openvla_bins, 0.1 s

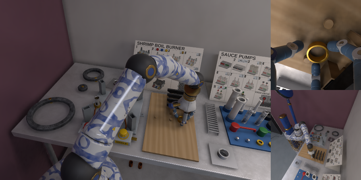R 245 152 909, -6 78 63, 21 -60 77, 48, tips 0 -33 146, 27 16 146, -28 16 146. Base. Camera 701, 6 -78 -62

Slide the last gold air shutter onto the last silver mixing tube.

128 128 128 128 128 128 88 128 128 128 128 128 128 128 128 128 128 128 128
